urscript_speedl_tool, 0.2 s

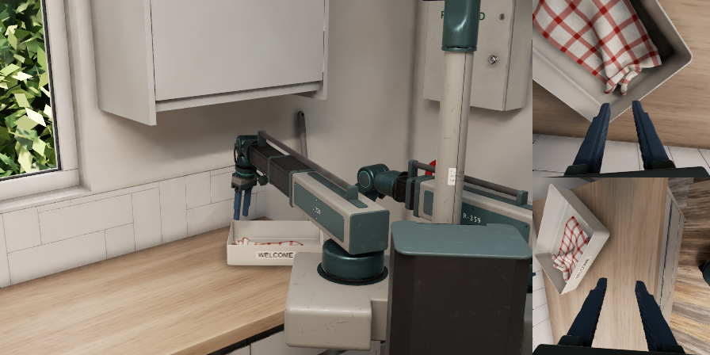R 199 671 1707, -30 84 44, 46 54 -71, 40. L -84 705 1990, -12 98 13, -64 3 -77, 31. Camera 1742, 0 28 96, 100 0 0

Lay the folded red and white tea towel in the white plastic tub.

speedl(in_tool([0.000, 0.000, 0.000, 0.00, 0.00, 0.00]), a=5) # right
rq_move(127) # right
speedl(in_tool([-0.014, -0.001, 0.004, -0.15, 0.01, -0.65]), a=5) # left
rq_move(157) # left
